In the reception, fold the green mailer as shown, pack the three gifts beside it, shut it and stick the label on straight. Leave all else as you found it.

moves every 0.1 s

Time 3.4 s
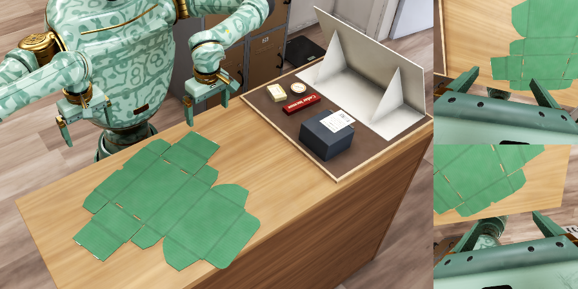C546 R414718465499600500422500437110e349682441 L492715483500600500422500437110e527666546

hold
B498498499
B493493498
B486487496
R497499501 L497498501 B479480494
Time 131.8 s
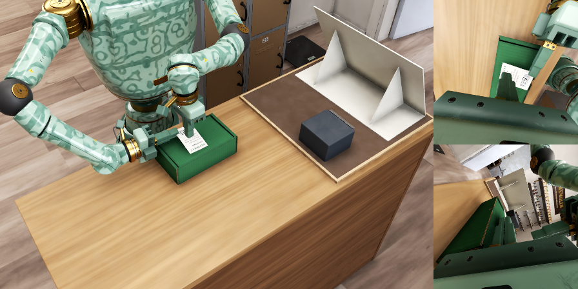C546 R468741491585504553513402488000e372686466 L478728477503600496441505581000e511692541

hold
hold
hold
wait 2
R499501498 L502508503
R498502495 L504516504
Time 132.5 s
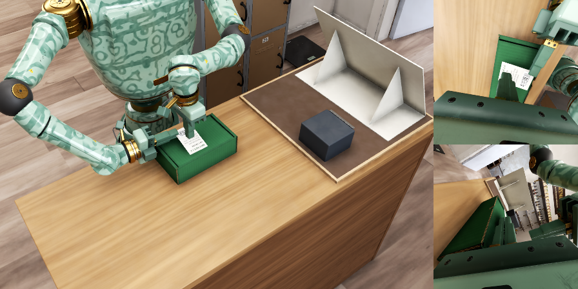C546 R468741490585504553513402488000e372686466 L479731477503600496441505580000e512693541

R498504496 L506522505
R498505498 L506524505
L505523505
L504519503
L503515501
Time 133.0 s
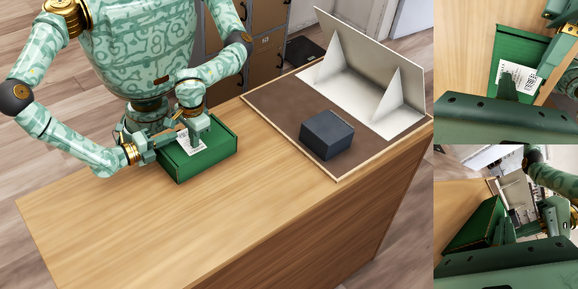C546 R468742489585505553513402488000e373686466 L482742479503600496441505580000e514701544

L501511501
L500509501
L500509500
hold
L500509500
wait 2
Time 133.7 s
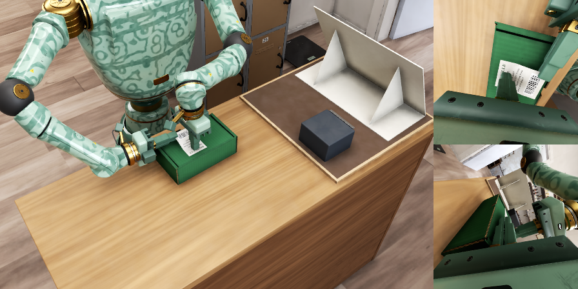C546 R468742489585505553513402488000e373686466 L482744479503600496441505581000e514703545

R499500499501500500510
R499498499
R499500500501500500500
R499500500
R499500500
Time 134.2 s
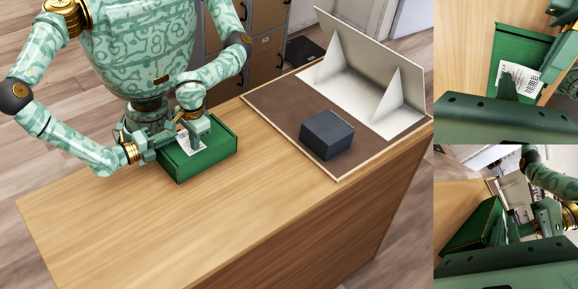C546 R468741489585505553513402488009e373686466 L482744479503600496441505581000e514703545

R498500499
R494500497
R490500494
R488500491
R486499490500500500507 L500508500
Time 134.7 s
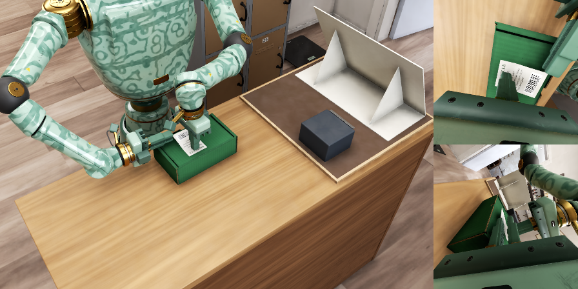C546 R464741487585504553513402488010e370685466 L482744479503600496441505581000e514703545

R482492487 L500502500
R477484484500500500517 L499497501
R472477483 L494494508e503502503
R470472483500500500506 L488495516
R475475486 L488500516
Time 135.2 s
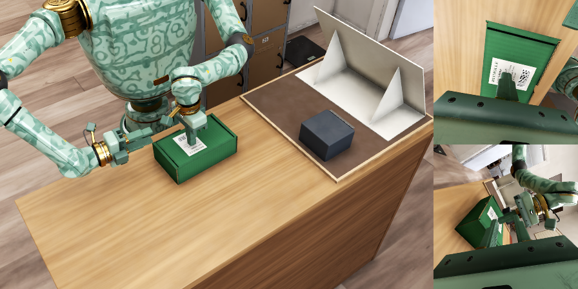C546 R450730478585505552513402488033e358678470 L479743483503600496441505580000e515703546

R482483490 L492505512
R491491494 L496509506
L499509502
L500507501
R500500500
hold
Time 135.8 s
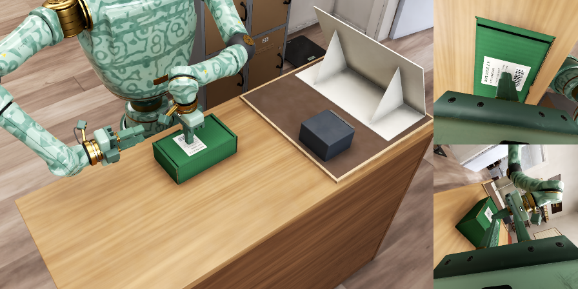C546 R446727476585504553513402488033e353675472 L477744486503600496441506580000e516705547

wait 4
L500506501
L500501501
L499496502
L493494509
L488495516
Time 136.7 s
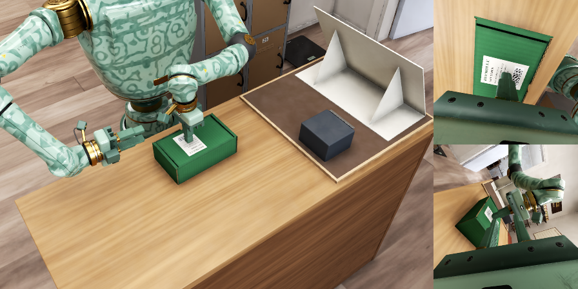C546 R447727475585504553513402488033e353675472 L476743487503600496441505580000e517704547

L489501516
L493506511
L496509505
L498508502
L499507501
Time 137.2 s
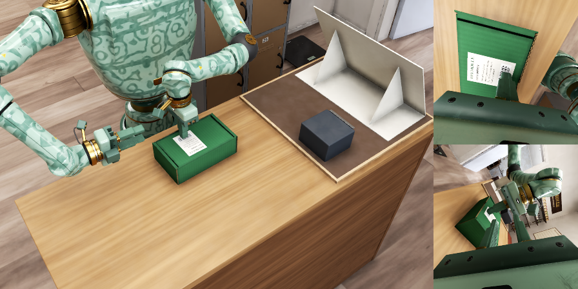C546 R447727476585504553513402488033e353675472 L473745492503600495441506580000e518705548

hold
hold
L499498501e499502500
R500500500500500500533 L500487502
L507468507
L514453514500500500523
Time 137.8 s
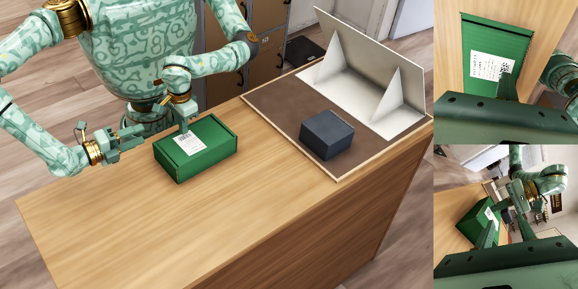C546 R446727475585504553513402487062e353676472 L474738493503600496441505580000e521701547

L520445520
R500500500 L522444521500500500540e530454508
L518455517500500500540e522464509
L512469512501500500526
L506484507
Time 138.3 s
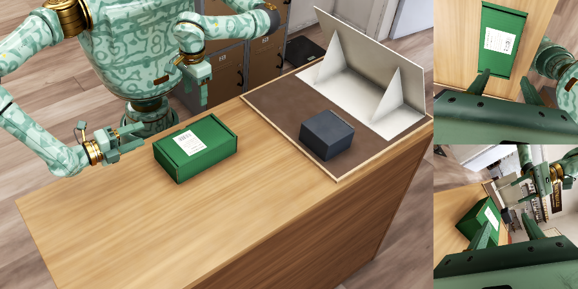C546 R446727475585504553513402488066e353675472 L483714502503600495441506581066e534680551

hold
L500499500
hold
hold
hold
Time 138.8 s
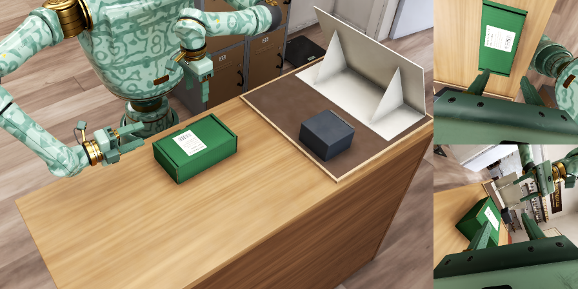C546 R446727475585504553513402488066e353675472 L483713502503600496441505580066e534679551

hold
hold
hold
hold
hold
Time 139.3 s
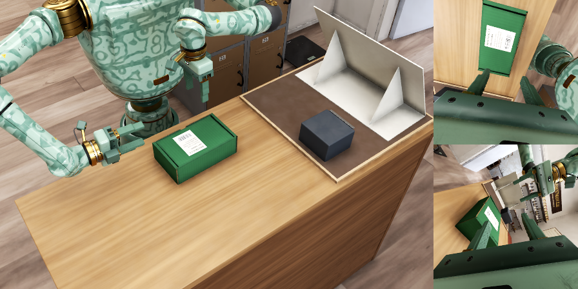C546 R446727475585504553513402488066e353675472 L483713502503600496441505580066e534679551

done
